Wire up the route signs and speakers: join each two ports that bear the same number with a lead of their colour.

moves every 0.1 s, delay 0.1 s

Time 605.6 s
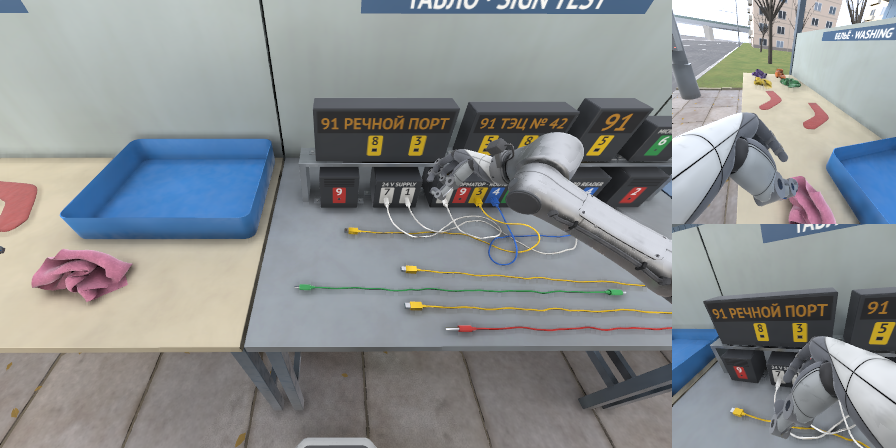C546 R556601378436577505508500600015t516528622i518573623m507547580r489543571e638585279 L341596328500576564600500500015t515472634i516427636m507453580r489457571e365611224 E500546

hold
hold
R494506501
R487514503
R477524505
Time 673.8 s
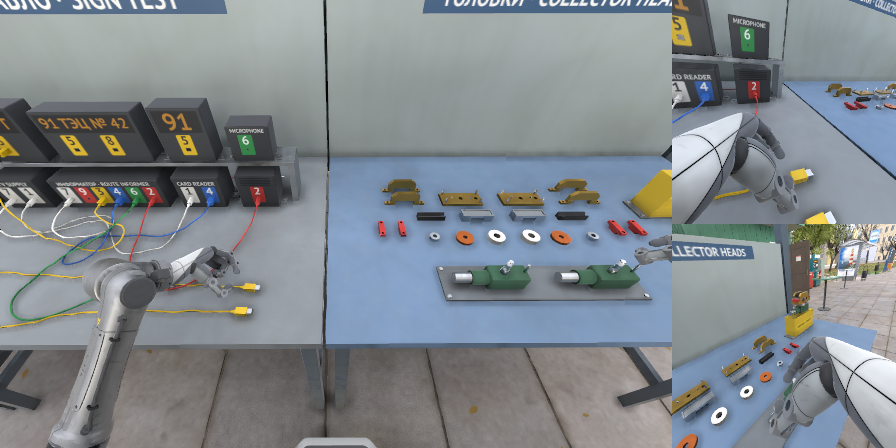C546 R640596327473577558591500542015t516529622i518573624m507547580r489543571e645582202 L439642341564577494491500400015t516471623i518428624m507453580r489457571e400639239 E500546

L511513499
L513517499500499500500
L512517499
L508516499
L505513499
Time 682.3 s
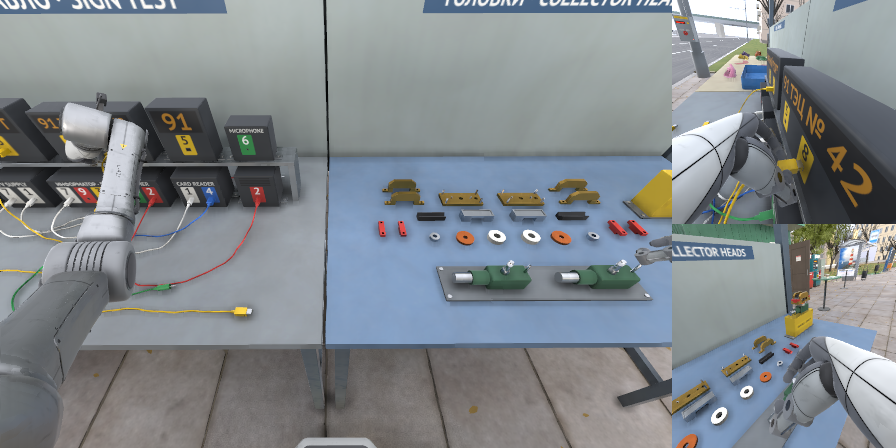C546 R640596327473577558591500542015t516529622i518573624m507547580r489543571e645582202 L342606421498578562600497507004t517464621i520437623m507451568r489454560e401594314 E500546

L500500502t502468484
L500500503500499500500t502468484
L501500506t502468484
L502501509t502468484
L502501512t502468484
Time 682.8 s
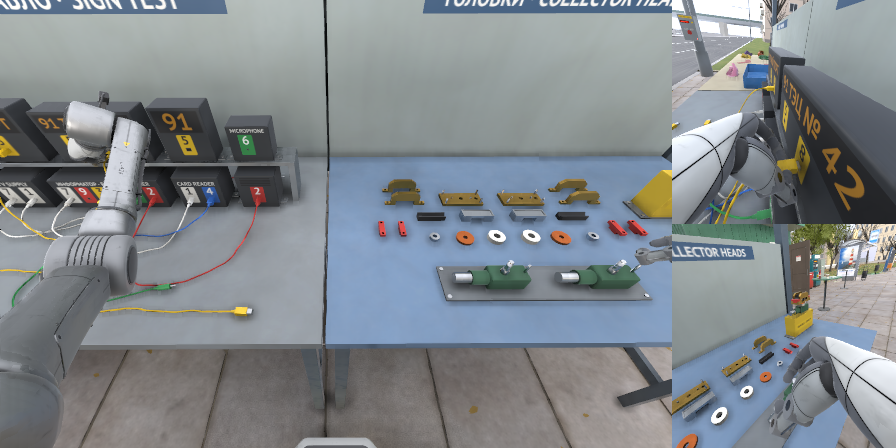C546 R640596327473577558591500542015t516529622i518573624m507547580r489543571e645582202 L342606423497578562600496509004t517464621i520437623m507451568r489454560e402592316 E500546

L501501512t502468484
L501500509t504468485
L501500509501500500500t504468485
Lt504468485
Lt504468485
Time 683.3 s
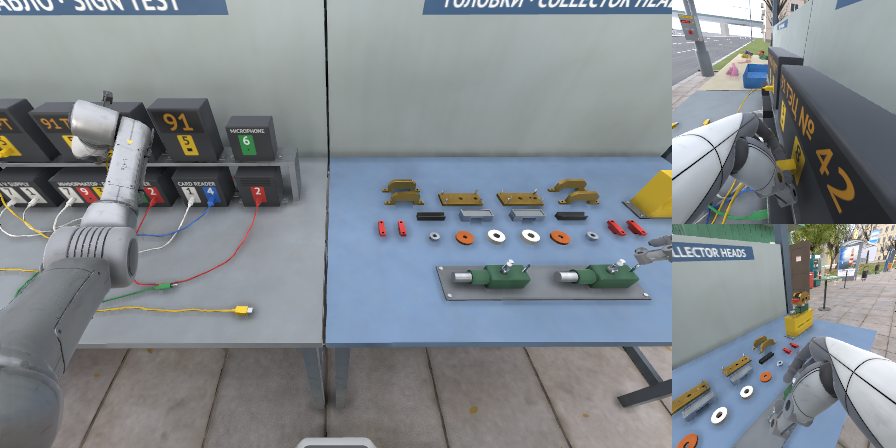C545 R640596328473577558591500542015t516529622i518573624m507547580r489543571e645582203 L342606425497578562599496509004t517464621i519437623m507451568r489454560e403589319 E500546

Lt504468485
Lt504468485
L501500507t502480492i503519489
L500500502t500496499i500504499
L500497496t500501500i499500500
L500490490i499499500
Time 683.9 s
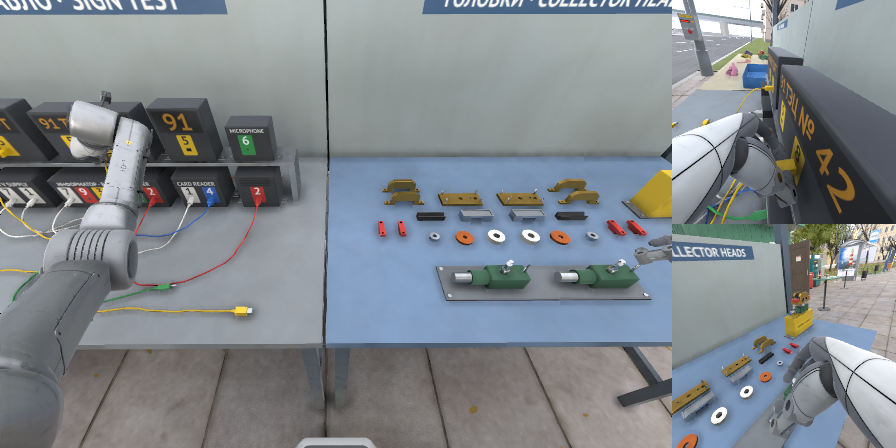C546 R640596327473577558591500542015t516529622i518573624m507547580r489543571e645582203 L342606424497578563599496509005t517465621i520437623m507451568r489454560e403590317 E500546

L501481482t500501500
L501473470t500501500i501500499
L501472460500501500500t500503500i500497500m500501502r500501502
L501477453500505500500t499506500i499492500m500501506r500501505
L502486451500511499500m500501506r500502508e484528470
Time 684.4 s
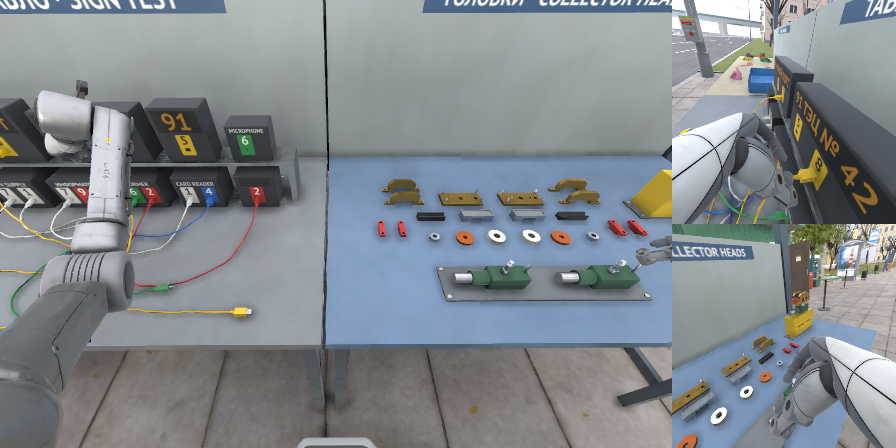C546 R640596327473577558591500542015t516529622i518573624m507547580r489543571e645582201 L342595410498578563600497508009t517467621i519434623m507451569r489454561e400597311 E500546

L503499451500520499500t500503501m500500506r500502507
L505508452500528500500i499498501m499500506r500501505
L506512453500531501500m499501505r500501503
L506513454500532500500m500501504r500500502
L507514454501533500500r500500502
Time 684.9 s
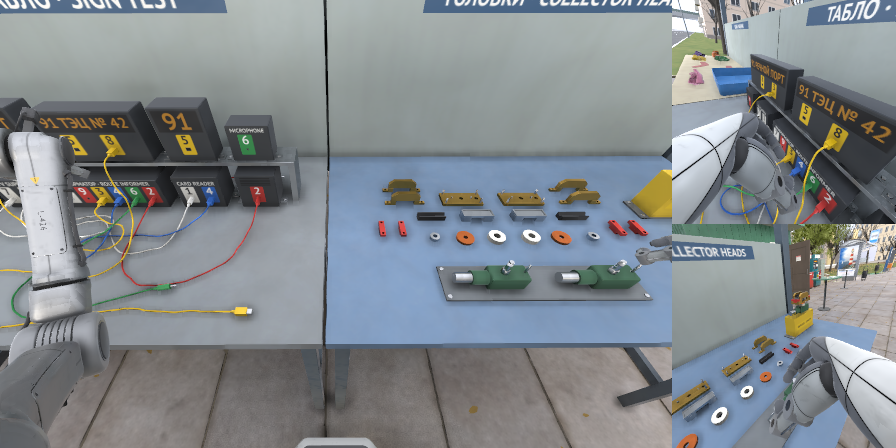C546 R640596327473577558591500542015t516529622i518573624m507547580r489543571e645582202 L346597386523577559594497466015t516471622i518427624m506453579r489457570e391614290 E500546

L507514455501533500500m500500501
L507514455501533500500
L508514455501533500500
L509514455501533500500
L508513457501532499500
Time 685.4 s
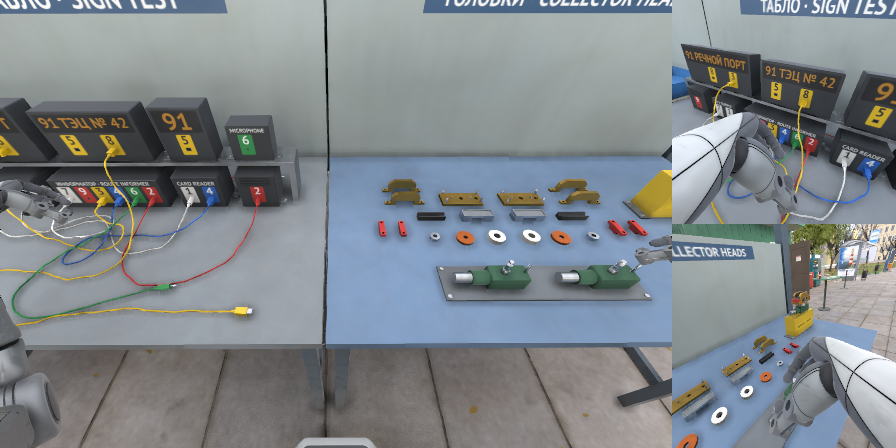C546 R640596327473577558591500542015t516529622i518573624m507547580r489543571e645582202 L352605362551577538560499420015t516471622i518427624m507453580r489456571e381620267 E500546

L507512460501529499500
L507510466501525499500
L505507475500519500500
L503504484500512500500
L501501492
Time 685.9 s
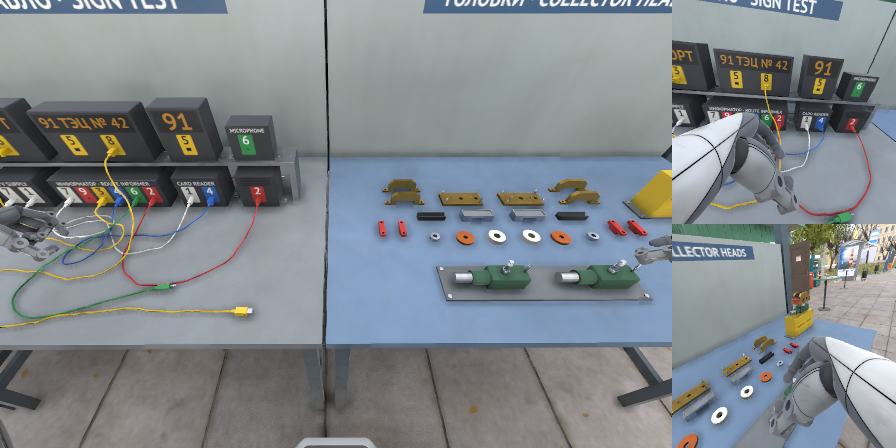C546 R640596327473577558591500542015t516529622i518573624m507547580r489543571e646582202 L356610344562577514520501402015t516471622i518427624m507453580r489456571e374619255 E500546

hold
L500499499
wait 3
L501499499
hold
hold
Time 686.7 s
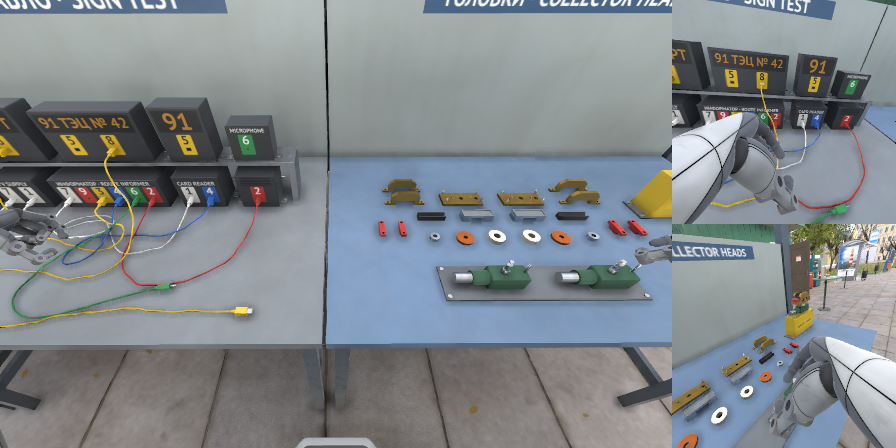C546 R640596327473577558591500542015t516529622i518573624m507547580r489543571e646582202 L356610343563577512518501402015t516471622i518427624m507453580r489456571e374618254 E500546

hold
B500497500
B500487500
B501471500
B502457500
B502450501
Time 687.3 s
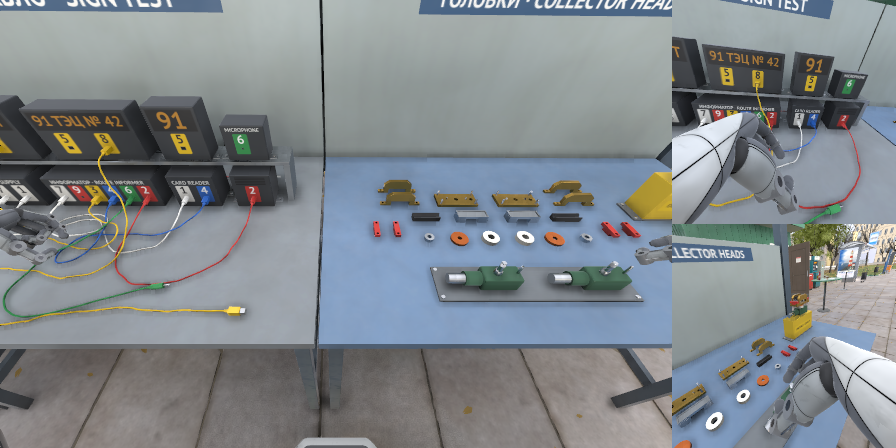C546 R641595327474577558591499542015t516529622i518573624m507547580r489543571e646582202 L357611343564576512518500402015t516471622i518427624m507453580r489456571e374618254 E500546

B502451501
B501460500
L495502498 B501475500
hold
hold
